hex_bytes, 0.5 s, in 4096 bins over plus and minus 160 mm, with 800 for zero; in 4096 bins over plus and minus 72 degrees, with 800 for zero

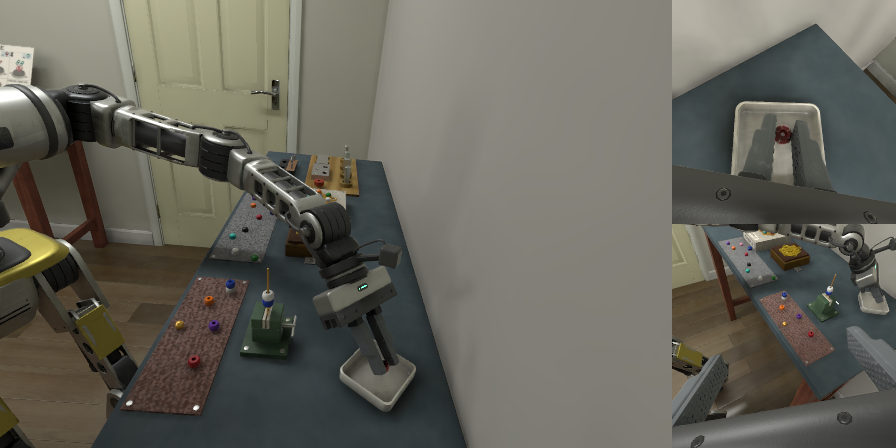R -357 169 214, 48 52 70, 87 -27 -41, 110. L 104 401 340, 47 70 -54, -76 0 -65, 16. Camera 442, 4 48 87, 100 -9 0

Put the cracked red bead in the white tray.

80080080080080080000075880189E800800800C15
